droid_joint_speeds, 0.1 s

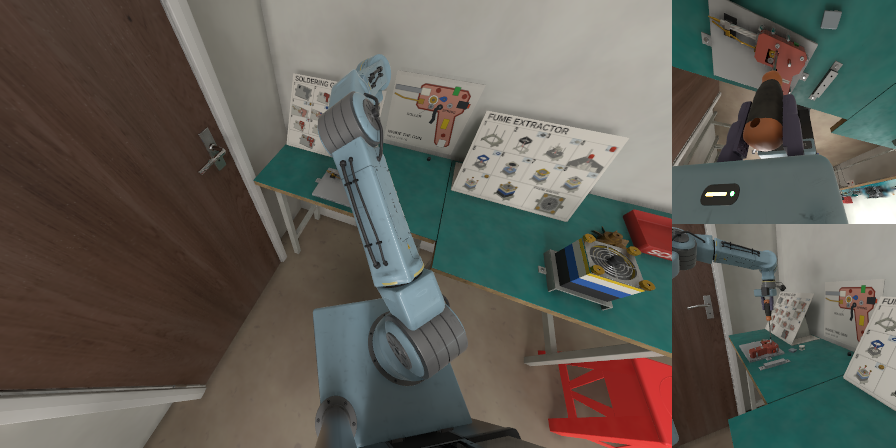R joints -20 54 -53 65 13 94 122, 690 -31 220, 1 1 -100, 4 -100 -1, 33. Torso joints 511. Head -9 55. Camera 11 174 688, 57 -9 -82, -15 -99 0

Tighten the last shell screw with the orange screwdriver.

[0.18, -0.20, 0.56, 0.05, -0.37, -0.24, -1.64, 1.00, 0.000, 0.00, 0.00]
